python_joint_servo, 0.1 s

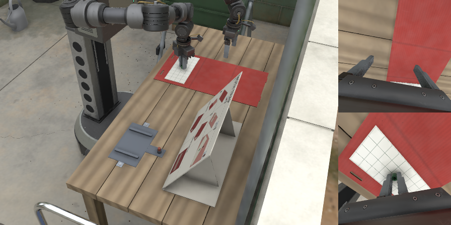R joints 101 -3 -110 99 -69 8 124, 453 9 821, 1 0 -100, 92 -39 1, 14. L joints 106 12 -114 68 -74 23 151, 630 151 892, 1 -5 -100, 7 -100 5, 110. Torso joints 637. Base. Camera 1082 -1236 1872, -35 62 -70, 87 50 1
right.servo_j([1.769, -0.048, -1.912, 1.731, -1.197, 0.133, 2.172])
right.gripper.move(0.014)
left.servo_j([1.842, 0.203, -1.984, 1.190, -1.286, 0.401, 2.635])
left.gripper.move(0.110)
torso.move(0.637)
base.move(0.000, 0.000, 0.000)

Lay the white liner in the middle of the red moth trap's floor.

right.servo_j([1.765, -0.048, -1.914, 1.730, -1.194, 0.128, 2.168])
right.gripper.move(0.028)
left.servo_j([1.842, 0.202, -1.984, 1.188, -1.286, 0.402, 2.633])
